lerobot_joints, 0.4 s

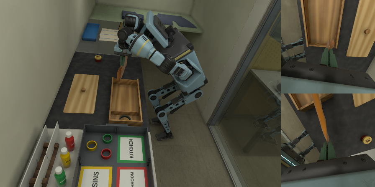R joints 157 0 -80 62 113 -111 0, 511 33 218, 0 0 -100, 94 -35 0, 2. L joints 162 30 -96 66 -67 111 -72, 589 242 216, 0 0 -100, 94 -35 0, 2. Torso joints 220. Base. Camera 840 1325 874, -28 -73 -62, -96 25 14
{"right_j1.pos": 157.4, "right_j2.pos": -0.1, "right_j3.pos": -79.9, "right_j4.pos": 62.3, "right_j5.pos": 112.8, "right_j6.pos": -111.0, "right_j7.pos": -0.2, "right_grip.pos": 2, "left_j1.pos": 161.8, "left_j2.pos": 30.3, "left_j3.pos": -96.5, "left_j4.pos": 65.8, "left_j5.pos": -67.2, "left_j6.pos": 111.4, "left_j7.pos": -72.1, "left_grip.pos": 2, "t1.pos": 220.5, "forward.pos": 0.0, "left.pos": 0.0, "turn_left.pos": 0.0}

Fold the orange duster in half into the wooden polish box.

{"right_j1.pos": 157.4, "right_j2.pos": -0.1, "right_j3.pos": -79.9, "right_j4.pos": 62.3, "right_j5.pos": 112.8, "right_j6.pos": -111.0, "right_j7.pos": -0.2, "right_grip.pos": 3, "left_j1.pos": 161.8, "left_j2.pos": 30.4, "left_j3.pos": -96.5, "left_j4.pos": 65.9, "left_j5.pos": -67.2, "left_j6.pos": 111.4, "left_j7.pos": -72.1, "left_grip.pos": 0, "t1.pos": 220.5, "forward.pos": 1.2, "left.pos": 27.4, "turn_left.pos": 2.0}
